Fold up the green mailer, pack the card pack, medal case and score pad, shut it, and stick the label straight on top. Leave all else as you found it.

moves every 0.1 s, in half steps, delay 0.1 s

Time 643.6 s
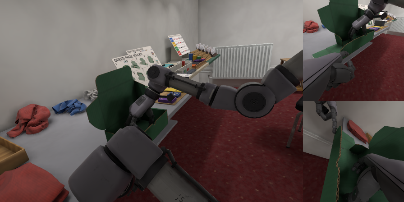C521 R480587406491599512413498450066t514507624i524587625m505588625r489541564l473538558e567549367 L486589338549585518548491412000t531418589i530357597m505460564r489462559l473464554e540572269

L468504501498524521500
L468504501498524521500
L469502503498524521500
L468502508498524521500i500499500
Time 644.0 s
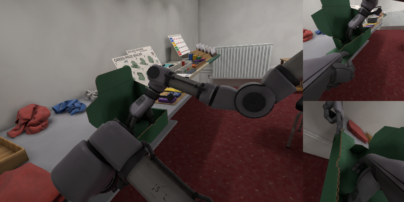C521 R480587406491599512413498450065t514507624i524587625m505588625r489541564l473538558e567549367 L479590338539592509532496405000t531418589i530358598m505460564r489462559l473464554e534570273

L467502510500522520500
L468502512500522520500i500498498
L471502513500524520500i500497496
L472500517500526520500i501495493
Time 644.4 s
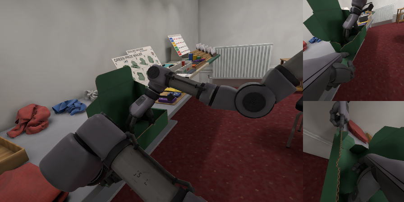C521 R480587406491599512413498450066t514507624i524587625m505588625r489541564l473538558e567549367 L470591341525597503513500401000t531418589i530358599m505460564r489462559l473464554e528566278

L472500517501526522500
L472500517503526521500
L476500520502526519500i501495493
L478498523502528519500i501495493
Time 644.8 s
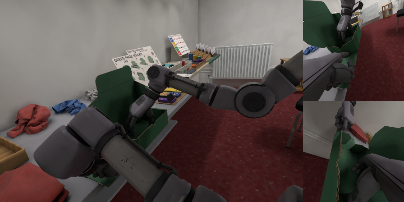C521 R480587406491599512413498450066t514507624i524587625m505588625r489541564l473538558e567549367 L464591344513599501496501400000t531418589i530355595m505460564r489462559l473464554e524563284

L478500525503528521500i501495493
L480500524505528520500i501496493
L484498523505526520500i501496493
L485496526505526520500
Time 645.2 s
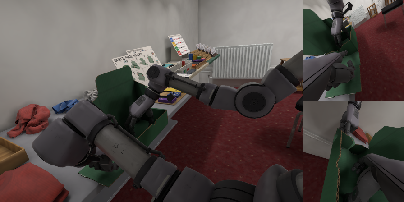C521 R480587406491599512413498450066t514507624i524587625m505588625r489541564l473538558e567549367 L459590349498600502475502403000t531418589i531352590m505460564r489462559l473464554e520559290

L490498526506524517500i501496493
L491498528506526517500
L495498533506526519500i500498496
L500496539506528519500i500500499
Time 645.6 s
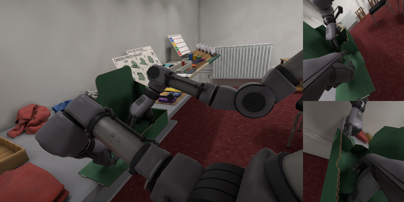C521 R480587406491599512413498450066t514507624i524587625m505588625r489541564l473538558e567549367 L455589356485599508457501410000t531418589i531350587m505460564r489462559l473464554e519555295

L509500535503524512500i500501502
L513502529502518504500i500501502
L521502521500514500500i500501501
L523500516500510500500i500502502
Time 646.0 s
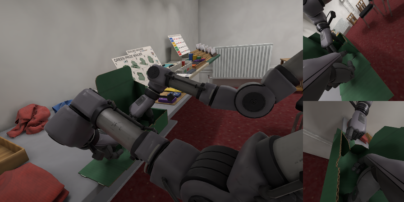C521 R480587406491599512413498450066t514507624i524587625m505588625r489541564l473538558e567549367 L457589363482598512444500417000t531418589i531352591m505460564r489462559l473464554e519552300

L524502509i500503503
L526504504i499507508
L522504499i499510511
L519504498i499510511
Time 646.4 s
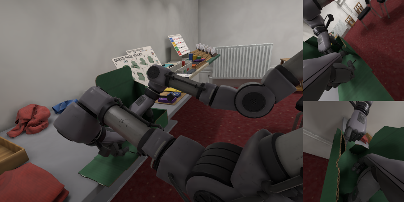C521 R480587406491599512413498450066t514507624i524587625m505588625r489541564l473538558e567549367 L462589365482598513443500418000t531418589i530362602m505460564r489462559l473464554e522554301

L512502497i499505506
L507502497499502498500i500497498
Li501490489
L502500499i502488486
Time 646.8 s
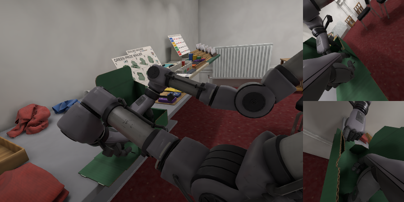C521 R480587406491599512413498450066t514507624i524587625m505588625r489541564l473538558e567549367 L463589365483598512442500418000t531418589i530359599m505460564r489462559l473464554e523554301

L504500498500500500500i501491488
L504502498i501492488
Li501496494
Li500501501
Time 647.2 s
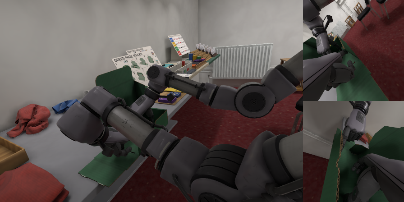C521 R480587406491599512413498450066t514507624i524587625m505588625r489541564l473538558e567549367 L463589365482598512442500418000t531418589i531350588m505460564r489462559l473464554e523554301

Li499509511
Li498513515
Li499512513
Li499508509
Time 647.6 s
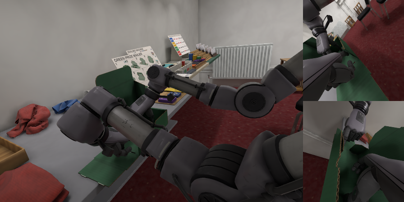C521 R480587406491599512413498450066t514507624i524587625m505588625r489541564l473538558e567549367 L463589365483598513442500418000t531418589i530362602m505460564r489462559l473464554e523554301

Li500503504
Li500497498
Li501489488
L501502497i502487485
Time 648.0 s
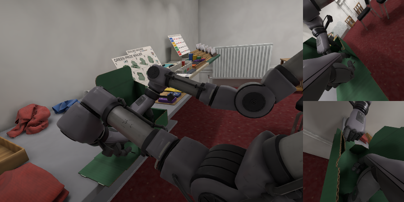C521 R480587406491599512413498450066t514507624i524587625m505588625r489541564l473538558e567549367 L463589365482598512442500418000t531418589i530362603m505460564r489462559l473464554e523554301

L490500498i502488485
L479500496i501490485
L473500488500494500500i501496493
L473500479500488500500i500501502
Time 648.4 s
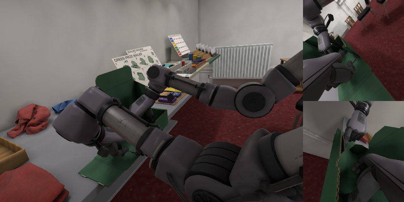C521 R480587406491599512413498450066t515507624i524587625m505588625r489541564l473538558e567549367 L458589364482598512444500417000t531418589i531348585m505460564r489462559l473464554e519552301

L480500470500484500500i499508511
L486502465500484500500i498512516
L496504467498484495500i499507509
L504504474496484491500i500502502
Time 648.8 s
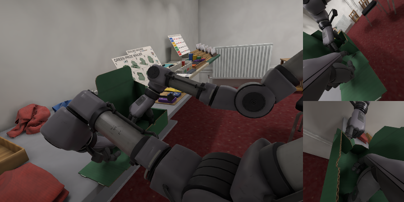C521 R480587406491599512413498450066t514507624i524587625m505588625r489541564l473538558e567549367 L455589357483598509455501411000t531418589i530359600m505460564r489462559l473464554e519555296

L507504477497484488500i500498498
L509506476496482486500i500498498
L514506472494478481500
L517506470493476479500
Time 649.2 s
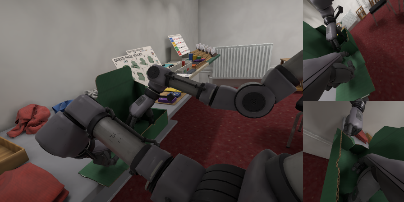C521 R480587406491599512413498450066t514507624i524587625m505588625r489541564l473538558e567549367 L457590352492600504467502406000t531418589i530357597m505460564r489462559l473464554e519557292

L513504479496482486500
hold
hold
hold
